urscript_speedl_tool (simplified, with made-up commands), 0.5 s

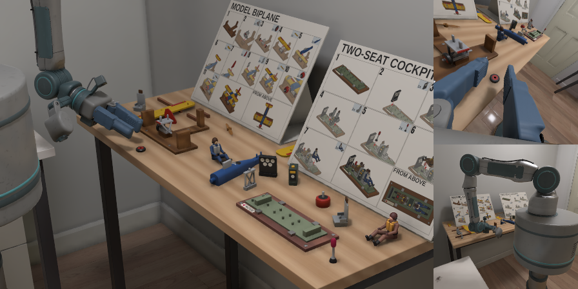R -247 669 1678, 81 39 -44, -45 -8 -89, 34. Base. Camera 726, -2 39 92, 100 4 0

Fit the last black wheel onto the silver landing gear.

speedl(in_tool([-0.013, 0.000, 0.011, 0.00, 0.00, -0.01]), a=5)
rq_move(157)
set_base([0.000, 0.000, 0.000])
